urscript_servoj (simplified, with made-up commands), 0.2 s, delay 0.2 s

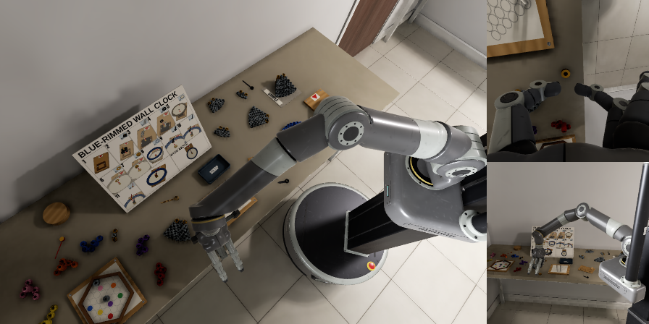R joints -9 68 33 66 -49 65 -110, 662 326 62, -6 6 -100, -70 71 8, 22, tips 0 -24 158, 30 125 157, 0 22 160, -30 124 157. Torso joints 833. Base. Camera 601 480 1049, 3 -43 -90, -97 -21 8
servoj([-0.1605, 1.1855, 0.5706, 1.1555, -0.8588, 1.1430, -1.9137])
rq_move(218)
set_thumb([0.000, -0.024, 0.158])
set_index([0.030, 0.125, 0.157])
set_middle([0.000, 0.022, 0.160])
set_ring([-0.030, 0.124, 0.157])
set_torso([0.833])
set_base([0.000, 0.000, 0.0000])

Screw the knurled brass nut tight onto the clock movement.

servoj([-0.1650, 1.2085, 0.5644, 1.1493, -0.8591, 1.1169, -1.9003])
set_ring([-0.030, 0.125, 0.157])
set_base([0.000, 0.000, 0.0002])
